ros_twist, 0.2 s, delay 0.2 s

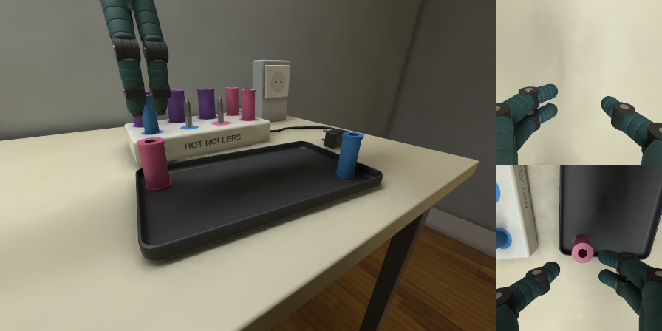R 448 -87 917, 0 -1 -100, -100 -1 0, 40, tips 0 -29 146, 12 28 147, -12 28 146. L 454 269 950, 0 -2 -100, 100 0 0, 46, tips 0 32 146, 12 -31 147, -12 -31 147. Base. Head -33 24. Camera 173 -50 943, 77 -50 -41, -55 -84 0

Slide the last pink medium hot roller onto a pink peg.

right_twist: {linear: {x: -0.002, y: -0.002, z: -0.012}, angular: {x: 0.00, y: 0.00, z: 0.00}}
right_gripper: {position: 0.040}
right_thumb: {thumb_x: 0.000, thumb_y: 0.000, thumb_z: 0.000}
right_index: {index_x: 0.000, index_y: 0.000, index_z: 0.000}
right_middle: {middle_x: 0.000, middle_y: 0.000, middle_z: 0.000}
left_twist: {linear: {x: 0.000, y: 0.000, z: 0.000}, angular: {x: 0.00, y: 0.00, z: 0.00}}
left_gripper: {position: 0.046}
left_thumb: {thumb_x: 0.000, thumb_y: 0.000, thumb_z: 0.000}
left_index: {index_x: 0.000, index_y: 0.000, index_z: 0.000}
left_middle: {middle_x: 0.000, middle_y: 0.000, middle_z: 0.000}
cmd_vel: {linear: {x: 0.000, y: 0.000}, angular: {z: 0.00}}
head: {pan: 0.00, tilt: 0.00}
